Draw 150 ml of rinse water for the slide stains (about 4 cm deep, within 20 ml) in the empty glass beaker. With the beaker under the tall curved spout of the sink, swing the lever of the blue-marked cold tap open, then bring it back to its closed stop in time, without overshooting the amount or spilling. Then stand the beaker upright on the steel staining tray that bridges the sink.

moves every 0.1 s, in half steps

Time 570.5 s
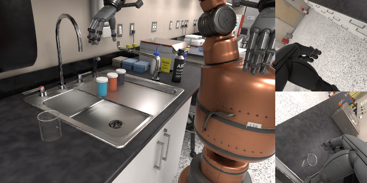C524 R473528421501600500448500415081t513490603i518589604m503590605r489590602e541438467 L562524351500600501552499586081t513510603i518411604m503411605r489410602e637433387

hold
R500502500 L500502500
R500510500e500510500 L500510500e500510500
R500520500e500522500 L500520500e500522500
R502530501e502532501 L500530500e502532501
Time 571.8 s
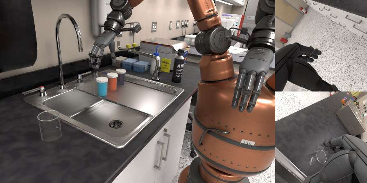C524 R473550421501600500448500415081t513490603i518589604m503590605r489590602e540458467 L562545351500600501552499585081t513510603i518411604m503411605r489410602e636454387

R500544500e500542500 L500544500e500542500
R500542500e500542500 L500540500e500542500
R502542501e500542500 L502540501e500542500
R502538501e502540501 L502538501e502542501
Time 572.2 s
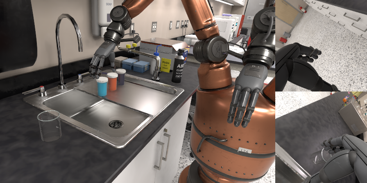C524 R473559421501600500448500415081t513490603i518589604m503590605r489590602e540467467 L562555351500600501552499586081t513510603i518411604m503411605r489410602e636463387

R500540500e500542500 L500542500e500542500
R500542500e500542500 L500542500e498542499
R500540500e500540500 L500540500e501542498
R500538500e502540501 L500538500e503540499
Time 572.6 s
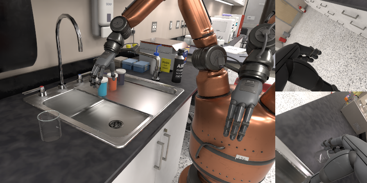C524 R473568421501600500448500415081t513490603i518589604m503590605r489590602e540476467 L562564351500600501552499585081t513510603i518411604m503411605r489410602e636472387

R500538500e502540501 L501538498e502542501
R502540501e500542500 L500540500e500542500
R500540500e500542500 L500542500e500542500
R500542500e500542500 L502542501e500542500
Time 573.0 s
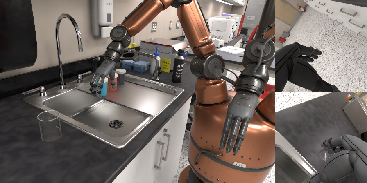C524 R473577421501600500448500415081t513490603i518589604m503590605r489590602e540485467 L562572351500600501552499586081t513510603i518411604m503411605r489410602e636481387

R500542500e500542500 L502540501e502542501
R502538501e502540501 L500538500e502542501
R502532501e504540500 L500534500e504540500
R500524500e506532501 L500524500e506534501
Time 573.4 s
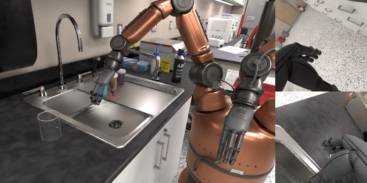C524 R473585421501600500448500415081t513490603i518589604m503590605r489590602e541494467 L562581351500600501552499585081t513510603i518411604m503411605r489410602e637490387

R500514500e502520501 L500512500e504520500
hold
hold
R483498490500508500500
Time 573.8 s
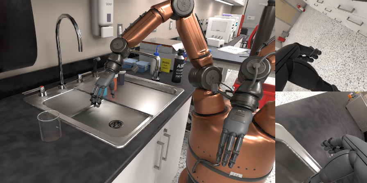C524 R473587421500600500448500415081t513490603i518589604m503590605r489590602e541496467 L562582351500600501552500586081t513510603i518411604m503411605r489410602e637492387

R461498479500516500500
R439496466500526500500
R424494460500532500500
R415492455499536502500
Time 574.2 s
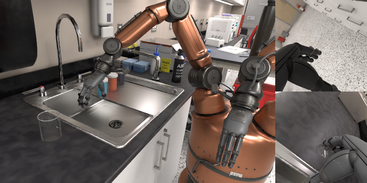C524 R461586415501600500434501425081t513490603i518589604m503590605r489590602e535500462 L562582351500600501552499585081t513510603i518411604m503411605r489410602e637492387

R414492453499538502500
R412492452500538500500
R412492452500538500500
R415492455499536502500
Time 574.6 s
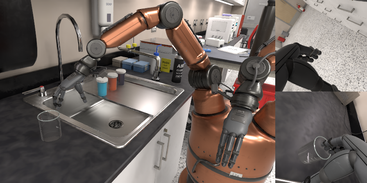C524 R442584405501600500416501446081t513490603i518589604m503590605r489590602e526507447 L562582351500600501552499585081t513510603i518411604m503411605r489410602e637492387

R421492458499534502500
R436494467499528502500 L502500501
R454494475499520502500
R477496488500510500500
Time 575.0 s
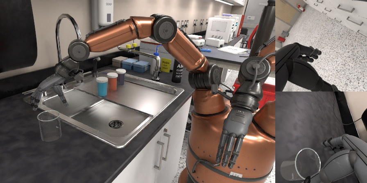C524 R428583398500600500407500464081t513490603i518589604m503590605r489590602e520517433 L562582351500600501552499585081t513510603i518411604m503411605r489410602e637492387

R492498498500504500500
hold
hold
R500516500
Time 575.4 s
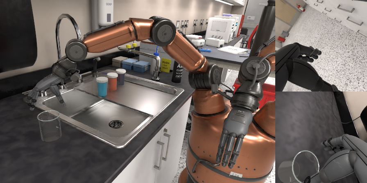C524 R427583397501600500406501466081t513490603i518589604m503590605r489590602e520518432 L562582351500600501552499585081t513510603i518411604m503411605r489410602e637492387

R500534500
R499548502
R496554502499500502500
R496550502
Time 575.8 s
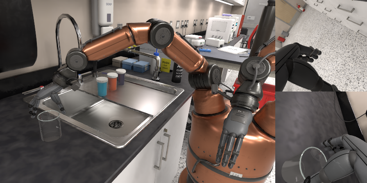C524 R426592397500600500406500466081t513490603i518589604m503590605r489590602e518521432 L562582351500600501552499585081t513510603i518411604m503411605r489410602e637492387

R499540502
R500522500
hold
hold
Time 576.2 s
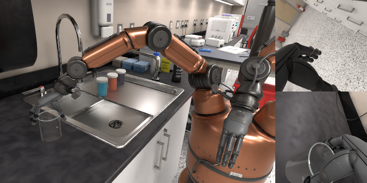C524 R426598398500600500406500466081t513490603i518589604m503590605r489590602e516523431 L562582351500600501552499585081t513510603i518411604m503411605r489410602e637492387

Rt500505501i500495501m500494500r500494500
Rt500512501i500488501m500488500r500488500
Rt500513501i500487501m500488500r500488500
Rt500512500i500489500m500488500r500489500
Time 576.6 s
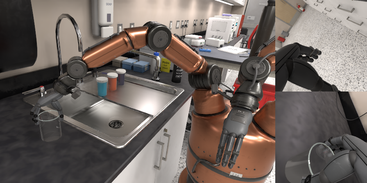C524 R426598398500600500406500466067t513499604i518578605m503579605r490578602e516523432 L562582351500600501552499585081t513510603i518411604m503411605r489410602e637492387

Rt500503501i500499500m500499500r500496500
Rt500514501i500495501m500498500
Rt500525500i499490501m500496500r500498500
Rt500528499i499486501m500493500r500497500
Rt501527498i499484500m500490499
Rr501496500
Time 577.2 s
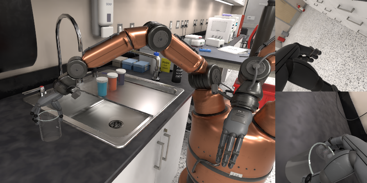C524 R426598398500600500406500466064t513502605i518578606m503579605r489577602e516523431 L562582351500600501552499585081t513510603i518411604m503411605r489410602e637492387

Rt500526498
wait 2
R506480501
R510460506
R517442519500504500500
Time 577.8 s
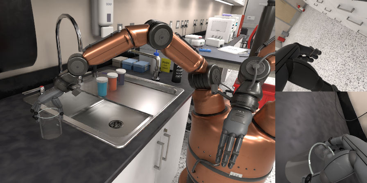C524 R427595398500600499406499466064t513502605i518577606m503579605r489576602e518520432 L562582351500600501552499585081t513510603i518411604m503411605r489410602e637492387

R521436536500508500500
R519454562500516500500
R515480585500526500500t499526498i499488500m502490500r501495500
R512494598498530499500
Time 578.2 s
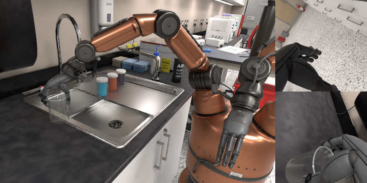C524 R431585410499600499403499477061t513502605i518574606m503579605r489577602e524511437 L562582351500600501552499585081t513510603i518411604m503411605r489410602e637492387

R513498600497530501500
R512498602497530501500
R513498600498530499500
R511498599500530500500
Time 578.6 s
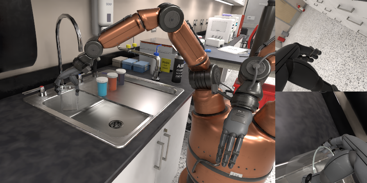C524 R433585432499600497400499499061t513502605i518574606m504579605r489578602e528506443 L562582351500600501552499585081t513510603i518411604m503411605r489410602e637492387

R511500599500530500500e511490509
R513504600498530499500
R513510596498528499500
R512526586500524500500
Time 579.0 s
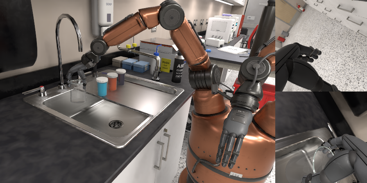C524 R436585450499600497402499519061t513502605i518574606m504579605r489578602e529504446 L562582351500600501552499585081t513510603i518411604m503411605r489410602e637492387

R510540569500518500500
R510542550500512500500
R507532535502508501500
R504516516
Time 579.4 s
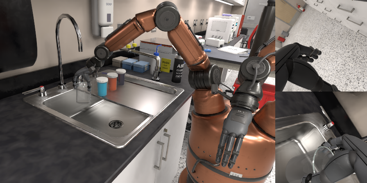C524 R438594465498600497405499531061t513502605i518574606m504579605r489578602e527506449 L562582351500600501552499585081t513510603i518411604m503411605r489410602e637492387

hold
R501500498
hold
R500502500
R499516502498502499500
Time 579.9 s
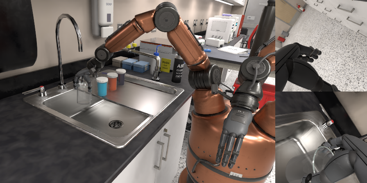C524 R438595465498600497405499532061t513502605i518574606m504579605r489578602e526507448 L562582351500600501552499585081t513510603i518411604m503411605r489410602e637492387

R498536503
R496558507500504500500
R496574507500508500500
R495588509500508500500
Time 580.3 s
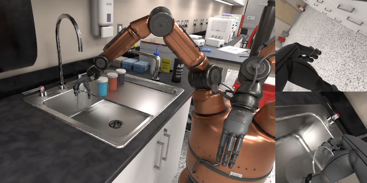C524 R437604466498600497406499534061t513502605i518574606m504579605r489578602e520512448 L562582351500600501552499585081t513510603i518411604m503411605r489410602e637492387

R495594509500508500500
R498592508500506500500
R498586503498504499500
R499578502
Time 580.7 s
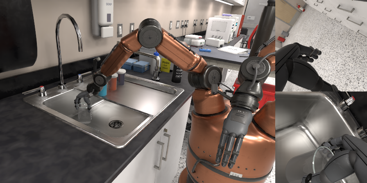C524 R436626468499600496408500539061t513502605i518574606m504579605r489578602e511524448 L562582351500600501552499585081t513510603i518411604m503411605r489410602e637492387

R499570502500502500500
R502556501
R500542500
R500522500
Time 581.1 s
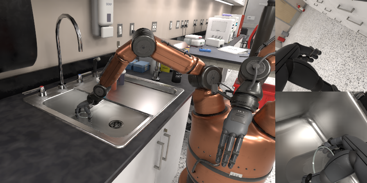C524 R436639468499600496408500540061t513502605i518574606m504579605r489578602e506533448 L562582351500600501552499585081t513510603i518411604m503411605r489410602e637492387

hold
hold
R501498498
hold
hold
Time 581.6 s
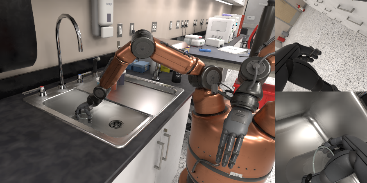C524 R436640468499600496408500540061t513502605i518574606m504579605r489578602e506534448 L562582351500600501552499585081t513510603i518411604m503411605r489410602e637492387

R502500501
R502504501
R500510500
R500510500
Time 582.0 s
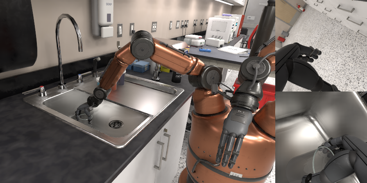C524 R436642468499600497408500540061t513502605i518574606m504579605r489578602e505535448 L562582351500600501552499585081t513510603i518411604m503411605r489410602e637492387

R500510500t498525498i500491500m500491499r501494500
R500498500
hold
hold
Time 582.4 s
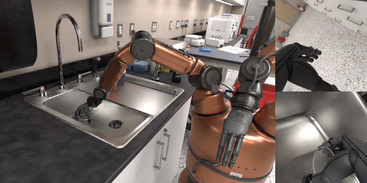C524 R436642468499600497408500540061t512502605i518574606m504579605r490578602e505535448 L562582351500600501552499585081t513510603i518411604m503411605r489410602e637492387

R502500501
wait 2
Rt500519499i499493500m500493500r501495501
Rt500506500i500498500m500498500r500498500
Rt500499500i500501500m500501500r500501500
Rt500497500i500503500m500503500r500503500
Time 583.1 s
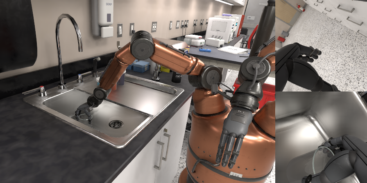C524 R436642468499600497408500540065t512500604i518575606m504580605r489579602e505535448 L562582351500600501552499585081t513510603i518411604m503411605r489410602e637492387

Rt500496500i500505500m500505500r500505500
Rt500489498i500511499m500510500r500511500
Rt501490499m500508500
Ri500508499
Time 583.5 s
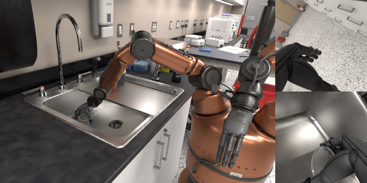C524 R436642468499600497408500540081t512490603i518586605m503589605r489590602e505535448 L562582351500600501552499585081t513510603i518411604m503411605r489410602e637492387

Rm500501500
Ri500502499
hold
hold
hold
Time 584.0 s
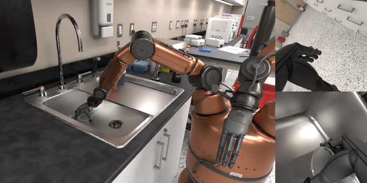C524 R436642468499600496408500540081t513489603i518586605m503590605r489590602e505535448 L562582351500600501552499585081t513510603i518411604m503411605r489410602e637492387

hold
R500496500
R500480500
R502458501t500501500 L499500502
R503432499 L484500511500506500500
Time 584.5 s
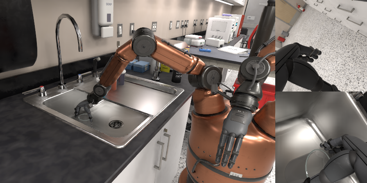C524 R436636468499600497408500540081t513490603i518586605m503590605r489590602e507532448 L561582352500600501552499585081t513510603i518411604m503411605r489410602e637492387

R504414500502500501500t500502501i500501500m500497500r500497500 L468500523500514500500
R508402502504500505500 L448500537500522500500
R516398505506500510500t500504501i500499500m500495500r500496500 L431500545500528500500
R520396505507500511500t500509502m500500501r500497500 L422500554500534500500
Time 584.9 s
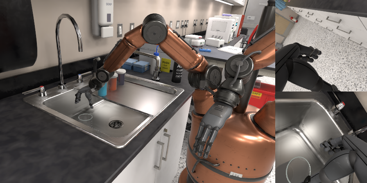C524 R439615468493600500408494540080t513493604i518585606m503586605r489586602e516518446 L549583360501600501566499575081t513510603i518411604m503411605r489410602e631494387

R522396506509500512500t500505501i500498500m500496500r500496500 L418502556500536500500
R520396505509500512500t500505501i500498500m500498500 L415502557499536502500
R521398508509500512500t500511502i500494502m500496500r500495500 L414502558499534502500
R520402521507502511500t500503500i500496500m500495500r500496500 L414500558502534501500
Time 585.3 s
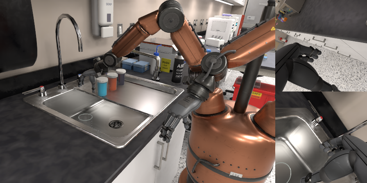C524 R443593470484599506409483539067t513502606i518581607m503583606r490581602e529506441 L531583372501600500584500555081t513510603i518411604m503411605r489410602e620498387

R517408538507502511500t500500499r500495500 L415500557502536501500
R512426563507504511500i500495499m500496500r500495500 L415502557500536500500
R507448583507506509500t499501499i500499499m500495500r500495500 L414502558499536502500
R502470599503506506500i500497500m500495500r500495500 L413502557499536502500
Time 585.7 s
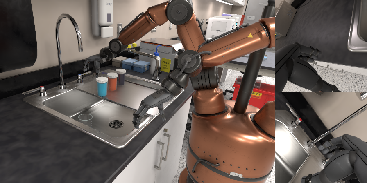C524 R445579485477597511412475541062t513502605i518576606m504577606r490575602e538499446 L512583384500600500595500531081t513510603i518411604m503411605r489410602e608506384

R499486604502506504500t500503500i500497500m500495500r500495500 L415502557500536500500
R497494603501506503500t500504500i500496500m500495500r500495500 L421502555502534501500
R496496597501506503500t500507500i500496500m500495500r500495500 L424504553501532503500
R496496586502504504500t500504500i500496500m500495500r500496500 L435506550501528503500
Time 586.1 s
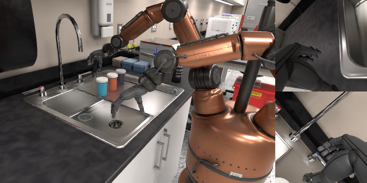C524 R444578504476596512414473544053t513506605i518573606m504571606r490570602e536499462 L497584395500600500600500509081t513510603i518411604m503411605r489410602e595519383

R494498573503504502500t500503500i500496500m500496500 L447510546501526503500
R492500568502504501500t500503500i500496500m500496500r500498500 L457512542500524504500
R490506564501504503500t500504500i500496500m500497500r500498500 L460518544500522504500
R485512565501504503500t500504500i500496500r500498500 L464522549501522505500
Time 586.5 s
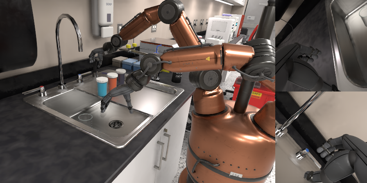C524 R442578520475596514416471546043t513511605i518567606m504566606r490566602e534502472 L485587406498600501599502489081t513510603i518411604m503411605r489410602e586529386

R479518562501504503500i500498500m500498500 L466526550501522505500
R471526564502504504500t501509499i500495499m500496499r500498500 L467534555502522508500
R460536572503504506500t500503500i500497500m500498500r500499500 L469546568503526511500
R453546575503502506500t500509498i500493499m500497499r500499500 L471554573504528514500
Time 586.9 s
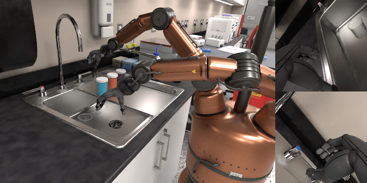C524 R434585535472595517418468548034t513517604i518563605m504563605r490565602e528510482 L478596419491600503595509471081t513510603i518411604m503411605r489410602e580540390

R454546570501502505500t500498500i500501500m500501500r500499500 L474554571504528514500
R461538558502502504500t500498500i500502500m499500500 L480544558503524511500
R470528543502502504500 L485534545504518509500
R482518527502502504500i500501500 L491522527503510506500
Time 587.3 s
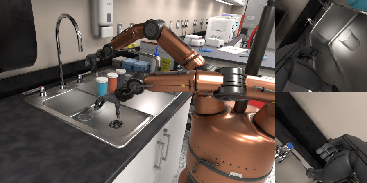C524 R426593546470594518420465548035t513516604i518563605m503563605r490564602e521523492 L474605431485599508589517457081t513510603i518411604m503411605r489410602e575552395

hold
R499500502m501500500 L501500503
hold
hold
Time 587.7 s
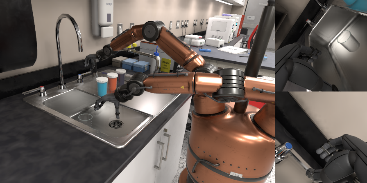C524 R426593547469593519420464549035t513516604i518563605m504563605r490564602e520525493 L474605431484598508588518456081t513510603i518411604m503411605r489410602e575553395

hold
R496514507t500501500
R490530517r500499500
R486546527t500505500i500497500m500499500
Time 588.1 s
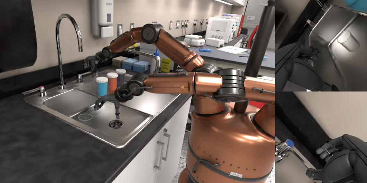C524 R425596548470593519420464549034t513516604i518563605m504563605r490564602e519528494 L474605431484598508588518456081t513510603i518411604m503411605r489410602e575553395

R485552529t500499500i500501500m499500500
R486548524t500499500i500499500m500499500
R489536519
R495520513
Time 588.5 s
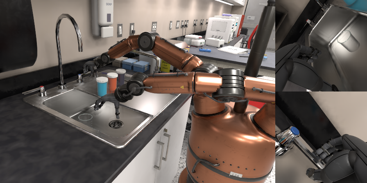C524 R421607554470593519420464549033t513516604i518562605m504562605r490563602e516538499 L474605431484598508588518456081t513510603i518411604m503411605r489410602e575553395

hold
hold
Rt500504500i500496500m500495500r500495500
hold
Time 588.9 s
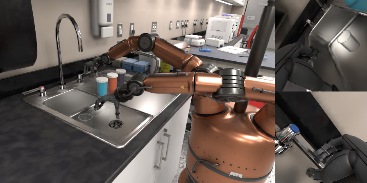C524 R421607554470593519420464549029t513518604i518560605m504560605r490561602e516540500 L474605431484598508588518456081t513510603i518411604m503411605r489410602e575553395

Rt500504500i500496500m500495500r500495500
Rt500504500i500496500m500495500r500495500
Ri500496500m500495500r500495500
Rt500504500i500496500m500495500r500495500
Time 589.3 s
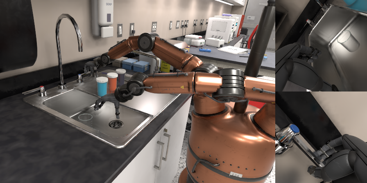C524 R421607554469593519420464549019t513522604i518555605m504553605r490554602e516540500 L474605431484598508588518456081t513510603i518411604m503411605r489410602e575553395

Rt500504500i500496500m500495500r500495500
Rt500504500i500496500m500495500r500495500
Rt500504500i500496500m500495500r500495500
Rt500504500i500496500m500495500r500495500
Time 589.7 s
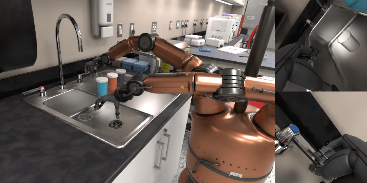C524 R421607554469593519420464549011t513526604i518551605m504548605r490549602e516540500 L474605431484598508588518456081t513510603i518411604m503411605r489410602e575553395

Rt500504500i500495500m500495500r500495500
Rt500499500i500495500m500495500r500495500
Ri500495500r500500499
Ri500495500
